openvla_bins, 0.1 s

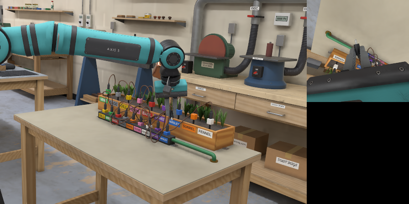R 65 37 1270, 4 87 48, -100 6 -3, 13. Camera 505, 6 -97 -22

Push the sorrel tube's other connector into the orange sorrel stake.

136 122 141 142 132 130 0
